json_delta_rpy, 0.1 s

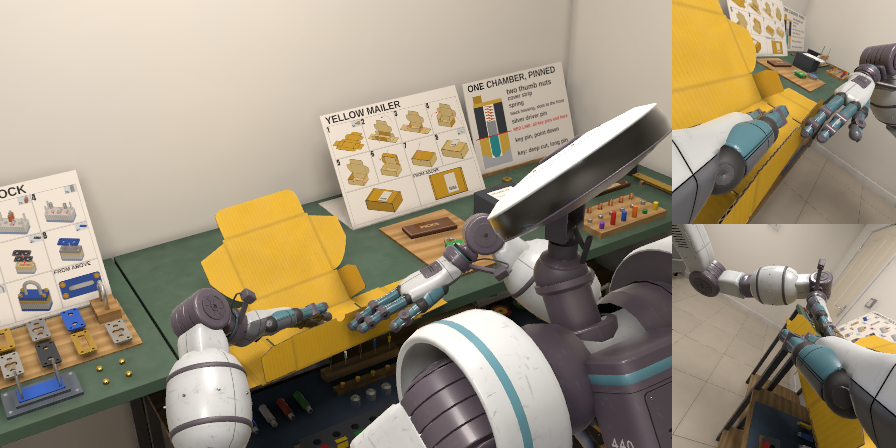R 623 -66 883, 5 23 -97, 18 95 24, 34, tips 73 128 92, 38 177 119, 12 187 128. L 632 145 902, -56 -50 -66, -73 67 11, 37, tips 73 -128 91, 37 -177 119, 3 -193 121. Base. Camera -561 690 1849, 80 -40 -45, -47 -88 -5

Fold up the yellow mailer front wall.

{"right": {"position": {"x": 6.9, "y": -1.1, "z": -2.3}, "rotation": {"roll": -1.8, "pitch": 0.5, "yaw": 0.0}, "grip": 0.30, "middle": {"middle_x": 0.1, "middle_y": 0.5, "middle_z": -1.1}}, "left": {"grip": 0.18, "middle": {"middle_x": 0.4, "middle_y": 0.5, "middle_z": 0.9}}}
